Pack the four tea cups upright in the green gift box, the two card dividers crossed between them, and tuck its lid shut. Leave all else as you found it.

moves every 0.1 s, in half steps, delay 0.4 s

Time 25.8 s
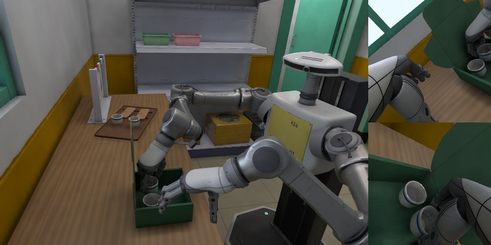C525 R478639421486598510441500419034t513515634i517583636m507549568r489547560e503596526 L509610364479598502597521488104t509510633i525388635m506387635r489387631e616612335

hold
hold
hold
R501498506
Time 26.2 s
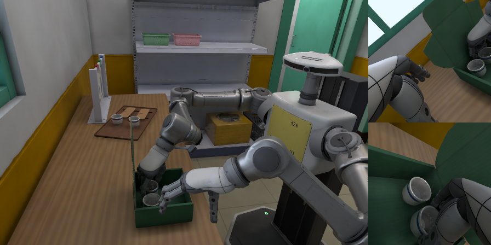C525 R478643421486598510441500419034t513515634i517583636m507549568r489547560e503598526 L510610364479598502597521488104t509510633i525388635m506387635r489387631e616612335

hold
R501498506
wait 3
R500500503t501506499i500494499
Rt500499500i500499500
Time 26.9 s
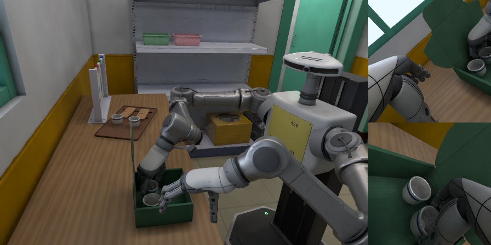C525 R478643421486598510441500419034t513515634i517583636m507549568r489547560e503598526 L510610364479598502597521488104t509510633i525388635m506387635r489387631e616612335

Ri500501500
R502496501
R502482501t500499500i500501500
R502464504i500501500e501474498
R504444508t499497500i500504500
R506432518
R509440550497500498500t500499500i500504500m500499504r500499503
R509456586494500498500t500501500i500501500m500499506r500499506
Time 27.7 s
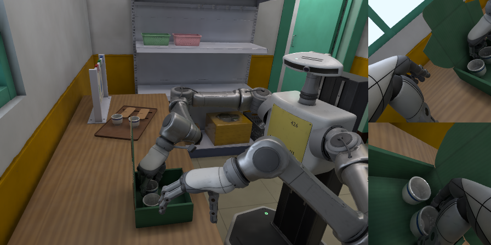C525 R478642421486598510441500419037t512513634i517585636m507549568r489547560e503597526 L509610364479598502597521488104t509510633i525388635m506387635r489387631e616612335

R500472607m500500507
R492484611497502498500m500500507r500499506
R486492609m500500506r500498505e515492604
R480496606498500496500m500499505r500498504
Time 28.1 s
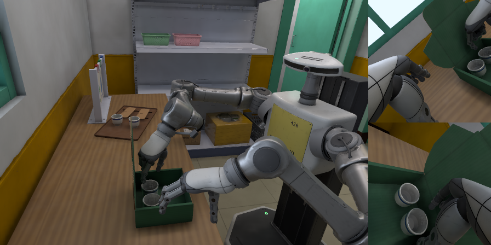C525 R479629426486599509441500419041t512511634i517589636m507548568r489547561e503590531 L510610364479598503597521488104t509510633i525388635m506387635r489387631e616612335

R476496608
R473496609498500499500r500500501
R471498605r500500501
R470500603
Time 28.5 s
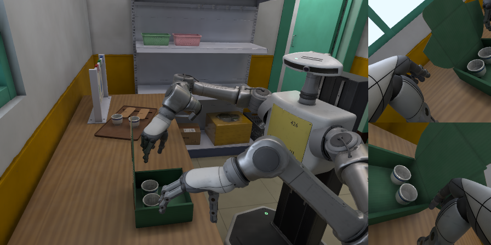C525 R478625449487599506440497420040t512512634i517589636m507547577r489545569e505588555 L510610364479598502597521488104t509510633i525388635m506387635r489387631e616612335

R468498602
R465500602501502498500e542486569
R465500602
R465500602
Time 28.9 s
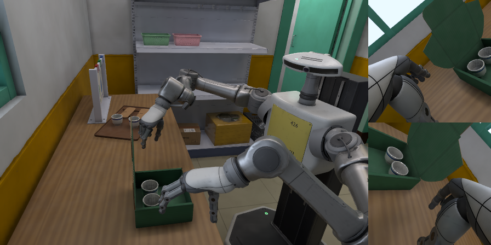C525 R472625472488599505441496420039t512512634i517589636m507547580r489544571e512588577 L510609364479598502597521488104t509510633i525388635m506387635r489387631e616612335

R464500601
R463500598502500501500
R463500598
R463500598502502501500
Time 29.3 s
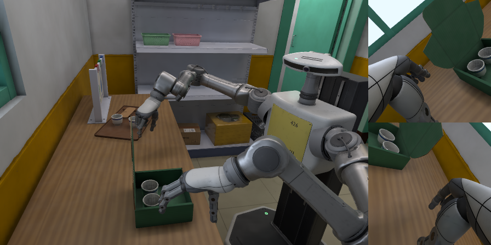C525 R465625494488599505440497420039t512512634i517589636m507547580r489544571e522586593 L510609364479598502597521488104t509510633i525388635m506387635r489387631e616612335

R463502598504502501500
R463502598e522488517
R461502599504500501500
R462502597
